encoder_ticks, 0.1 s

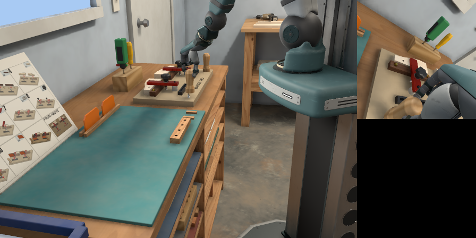R joints 62 15 139 -13 0, 284 -382 925, 0 -2 -100, 46 -89 2, 17, tips 15 24 124, 15 68 125, 6 45 63. Torso joints 635. Base. Camera 671 858 1284, -24 -89 -39, -96 27 -3
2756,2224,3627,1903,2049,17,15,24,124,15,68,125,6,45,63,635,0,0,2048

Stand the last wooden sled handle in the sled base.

2753,2229,3625,1899,2051,2,15,40,120,17,52,121,6,45,62,635,0,0,2048
